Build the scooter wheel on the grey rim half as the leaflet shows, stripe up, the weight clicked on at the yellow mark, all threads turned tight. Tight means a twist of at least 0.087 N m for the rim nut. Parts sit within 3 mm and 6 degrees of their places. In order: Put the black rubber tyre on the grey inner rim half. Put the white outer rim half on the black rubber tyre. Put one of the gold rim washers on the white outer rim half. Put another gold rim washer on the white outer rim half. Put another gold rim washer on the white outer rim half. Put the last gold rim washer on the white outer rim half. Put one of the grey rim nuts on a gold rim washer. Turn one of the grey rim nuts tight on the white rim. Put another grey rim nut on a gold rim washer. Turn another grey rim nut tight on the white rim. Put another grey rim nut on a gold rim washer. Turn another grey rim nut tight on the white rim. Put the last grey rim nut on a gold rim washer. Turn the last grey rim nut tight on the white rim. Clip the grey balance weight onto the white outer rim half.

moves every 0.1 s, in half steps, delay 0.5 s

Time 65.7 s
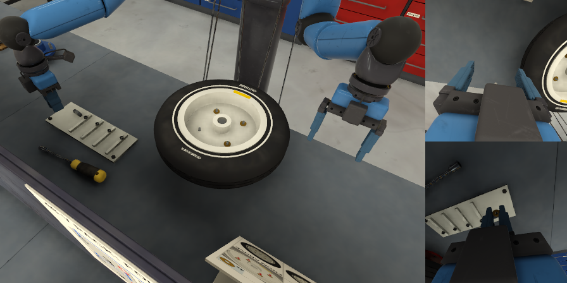C551 R393644398499600499426500568016e446581458 L570620341487597479415500553094e573597426

R620490467
R618498469
R618500469
R618500469
R618500469
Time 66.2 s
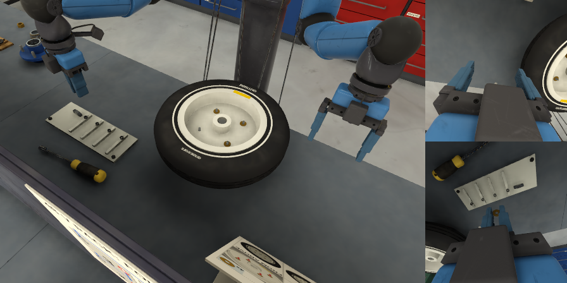C551 R419627390499600500426499568016e457586459 L570620341487597479415500553094e573597426

R618500469
R616500469
R616500469
R614500467
R610500469
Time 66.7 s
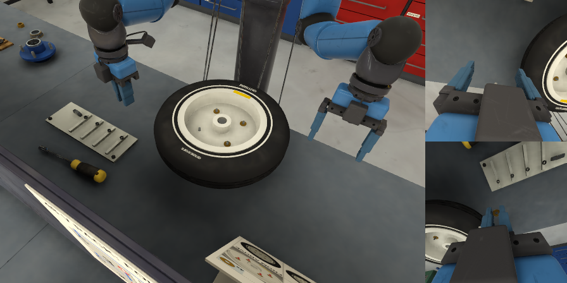C551 R455626381499600500426499568016e472587456 L570620341487597479415500553094e573597426

R592502475
R568508483
R538516490
R514520498
R502512500
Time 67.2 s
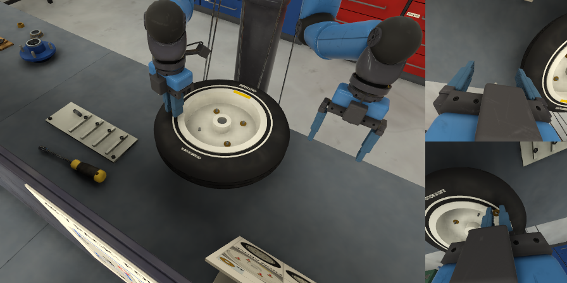C551 R483627373499600500426499568016e481585452 L570620341487597479415500553094e573597426

R500504500
hold
hold
R500504500
R500510498
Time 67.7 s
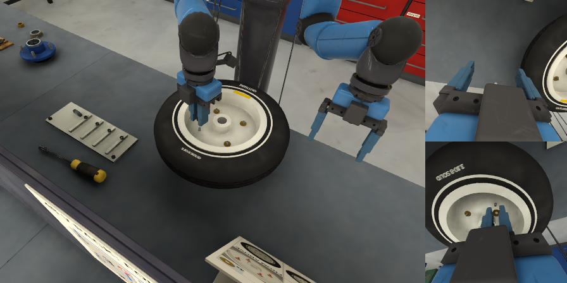C551 R496630370500600500426500568016e487583448 L570620341487597479415500553094e573597426

R498518498
R498522498
R500522498
R500520498
R500516500
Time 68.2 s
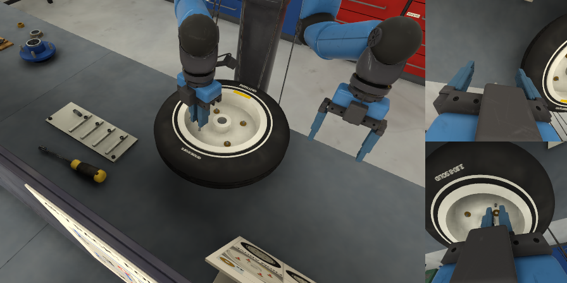C551 R496631369500600500426500568016e487583448 L570620341487597479415500553094e573597426

R500512500
R500510502
R500506502
hold
hold
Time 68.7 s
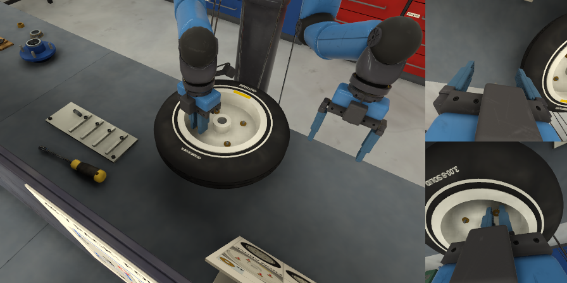C551 R496637369500600500426500568016e486583448 L570620341487597479415500553094e573597426

R502500500502500500510
hold
hold
hold
R500498500
R500484500
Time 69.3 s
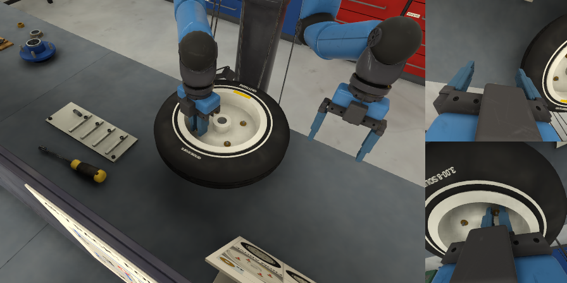C551 R496639369500600500426500568016e486583448 L570620341487597479415500553094e573597426

R500466500
R500448500
R498440500
R492456500500498500500
R480480504
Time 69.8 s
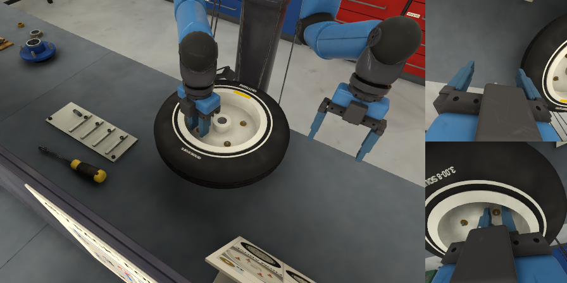C551 R496638369500600501426499568026e487583448 L570620341487597479415500553094e573597426

R454496508500496500500
R424500513500494500500
R398500517500492500500
R382500519500490500497
R376502521502488500500
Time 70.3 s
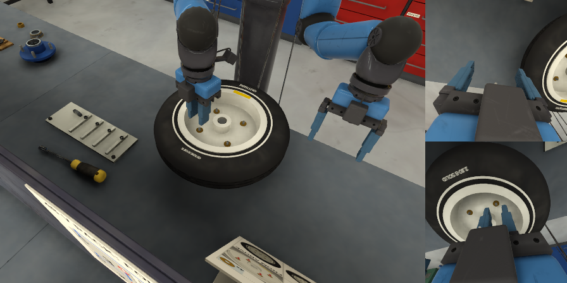C551 R495627369500600500426500567026e486582447 L570620342487597479415500553094e573597426

R378508521502488500500
R382528521500490500500
R390550519500490502500
R414570515500492502500
R442582511
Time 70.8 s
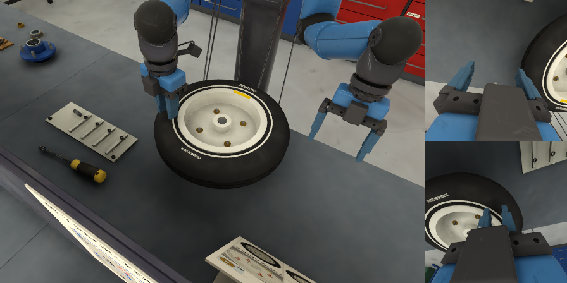C551 R470626373500600500421500561025e475585451 L570620341487597479415500553094e573597426

R470586506500498502500
R492578502
R502558500
R502536500
R502516500
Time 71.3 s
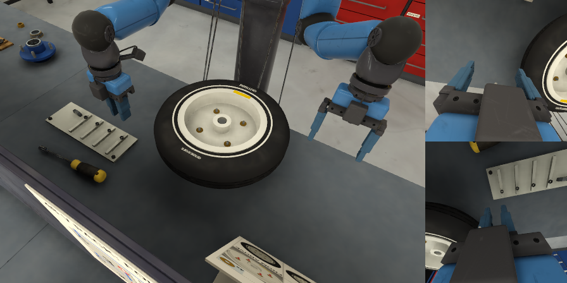C551 R441639378501600501416500554023e466585453 L570620341487597479415500553094e573597426

R500504500
hold
hold
R500504500
R502508500
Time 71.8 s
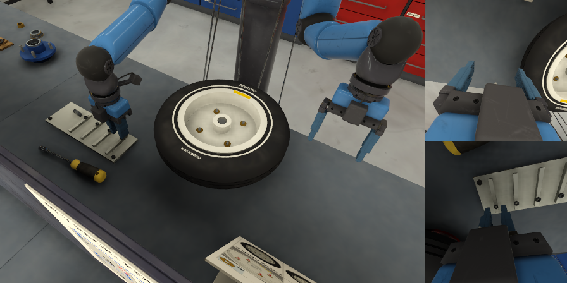C551 R439654378500600501416499554023e465584453 L570620341487597479415500553094e573597426

R500512498498500500500
R500516498
R500514500
R500510500
hold
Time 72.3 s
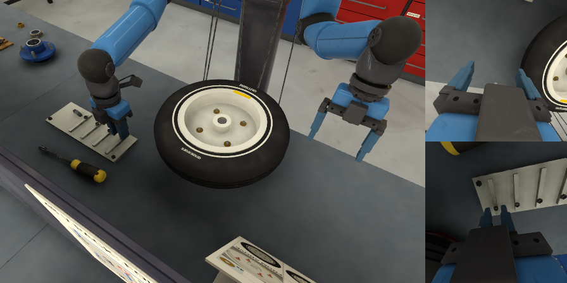C551 R439656378500600501416499554023e465584452 L570620341487597479415500553094e573597426

hold
R500498500498500500477
hold
R500500502
hold
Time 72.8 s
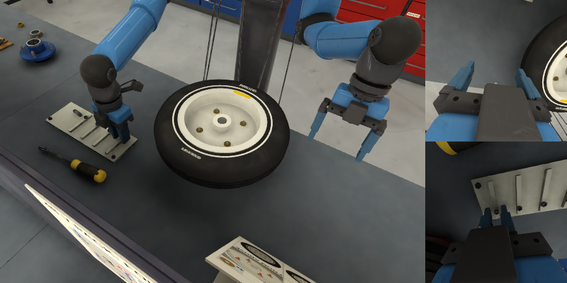C551 R439659378500600500416500554023e465584452 L570620341487597479415500553094e573597426

hold
hold
hold
hold
R500484500
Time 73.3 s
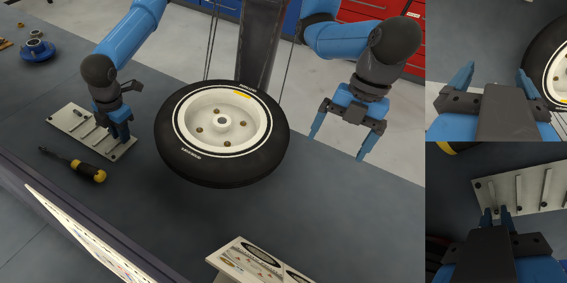C551 R439659378500600499416500554012e465584453 L570620341487597479415500553094e573597426

R502466500500498500500
R512442498502486500500
R524422494502468500500
R538410490500446500500
R552408486500428498500
R562414483502416498500
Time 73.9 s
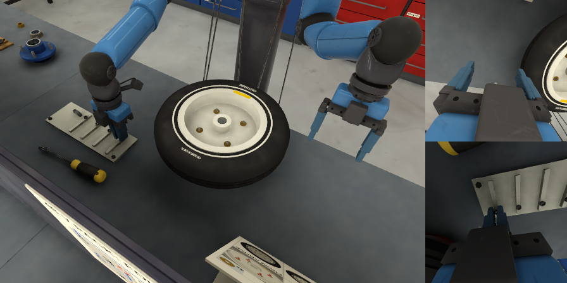C551 R439657378500600499415500553009e465584453 L570620341487597479415500553094e573597426

R566426481502408500500
R568452481502406500500
R568478481500408500500
R568492481500406500500
R566496483500406498500
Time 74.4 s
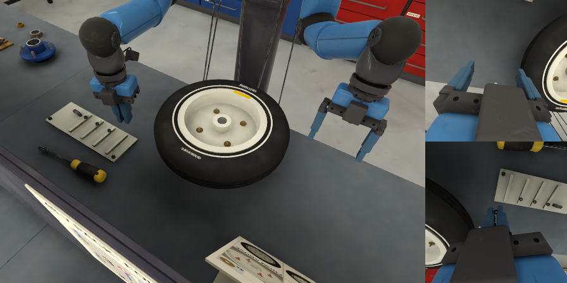C551 R450633375501600499400501502009e469585452 L570620342487597479415500553094e573597426

R566498483500408498500
R566500481498408500500
R566500481498408500500
R566500483500408500500
R566500483500408500500
